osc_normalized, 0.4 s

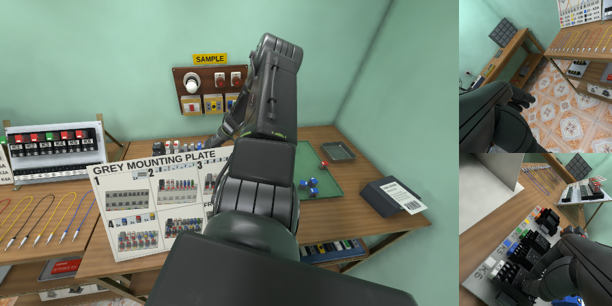R 278 -587 867, 0 0 -100, 93 38 0, 0, tips 13 31 105, 14 43 105, 5 36 62, -8 33 56, -18 32 50. L 507 257 1161, 0 0 -100, -100 0 0, 81, tips 13 10 103, 18 -89 104, 3 -90 105, -11 -90 102, -24 -88 86. Base. Head -75 43. Camera 74 -81 1404, 19 -71 -68, -97 -26 0

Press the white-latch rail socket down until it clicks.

[-0.006, 0.010, -0.042, 0.000, 0.000, 0.000, 1.00, 0.006, 0.054, -0.022, 0.014, -0.050, -0.021, 0.000, -0.003, -0.010, 0.000, 0.000, -0.013, -0.001, 0.006, -0.013, 0.000, 0.000, 0.000, 0.000, 0.000, 0.000, -1.00, 0.000, 0.000, 0.000, 0.000, 0.000, 0.000, 0.000, 0.000, 0.000, 0.000, 0.000, 0.000, 0.000, 0.000, 0.000, 0.000, 0.000, 0.000, 0.000, 0.000]
